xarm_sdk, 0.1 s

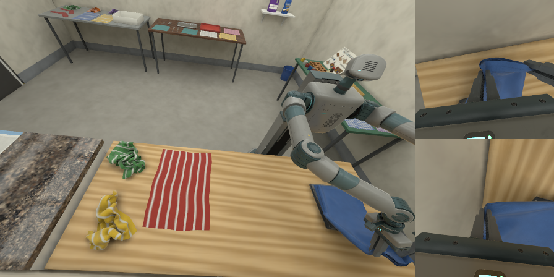R 813 18 1005, 43 26 -86, -90 1 -44, 6. L 813 144 1005, 30 -18 -94, -6 -98 17, 7. Base. Camera 891 -792 1752, -63 5 -77, -5 99 11
right.set_servo_cartesian([812.8, 17.5, 1005.4, -152.8, 13.8, -83.7])
right.set_gripper_position(42)
left.set_servo_cartesian([812.7, 144.3, 1005.2, 169.9, -17.6, -0.5])
left.set_gripper_position(49)
base.move(0.0, 0.0, 0.0)

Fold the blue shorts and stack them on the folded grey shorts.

right.set_servo_cartesian([812.0, 17.3, 1027.2, -151.7, 13.7, -83.4])
right.set_gripper_position(34)
left.set_servo_cartesian([812.0, 144.0, 1025.0, 169.8, -18.7, -0.4])
left.set_gripper_position(52)
base.move(0.2, -0.1, 0.0)
